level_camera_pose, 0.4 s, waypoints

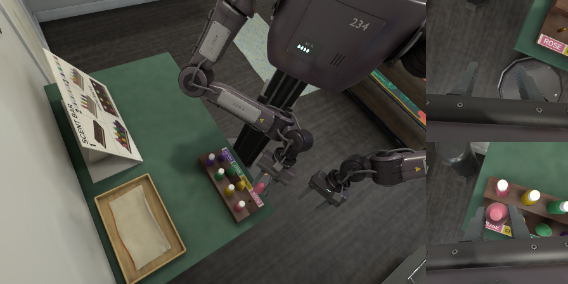R 273 739 251, -29 88 -39, -81 0 59, 32. L 455 768 214, -23 94 -25, -74 0 67, 56. Base. Camera 909, 13 87 48, 99 -15 0
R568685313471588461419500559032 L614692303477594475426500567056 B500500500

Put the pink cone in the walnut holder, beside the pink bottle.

R568685313472588461420500559022 L613692304476594474426500567056 B502514500
